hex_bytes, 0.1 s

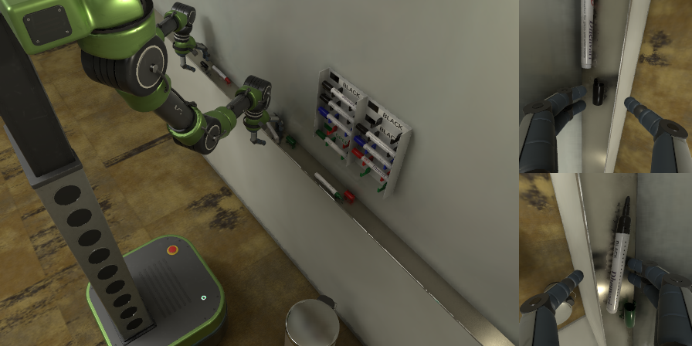R 18 1160 1215, 42 86 29, 71 -51 49, 63, tips 0 -41 146, 12 40 147, -12 39 147. L -273 1131 1618, 37 90 25, -74 44 -51, 54, tips 0 36 146, 12 -35 147, -12 -35 146. Base. Camera 1153, -1 75 66, 100 2 0

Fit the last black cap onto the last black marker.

8038007F082A7FF8028D980080C8008008377F380082A8007FA8058337DC8037FE941800800800800800800800800800800800800
